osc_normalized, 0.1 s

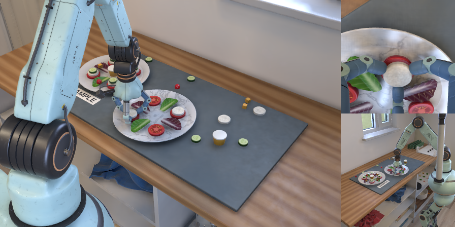R 397 179 28, 1 0 -100, 83 56 1, 37, tips 0 -27 133, 23 13 132, -23 13 132. Base. Camera -267 -574 829, 59 51 -63, 65 -76 -2

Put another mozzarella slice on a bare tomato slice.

[0.000, 0.000, 0.000, 0.000, 0.000, 0.000, 0.69, 0.000, 0.001, -0.006, 0.000, 0.000, 0.000, 0.000, 0.000, 0.000, 0.000, 0.000, 0.000]
